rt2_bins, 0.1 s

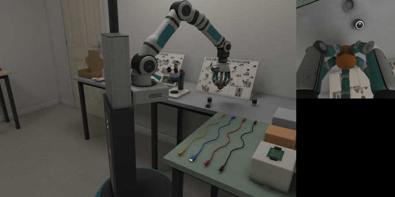R 633 101 909, 1 0 -100, 58 82 1, 35, tips 0 -24 146, 24 -8 146, 16 21 146, -15 21 147, -24 -8 146. Base. Camera -276 -1143 1336, 28 90 -34, 95 -30 -2

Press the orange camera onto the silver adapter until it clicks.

0 117 144 137 128 128 128 222 128 128 128 128 128 128 128 128 128 128 128 128 128 128 128 128 128 128
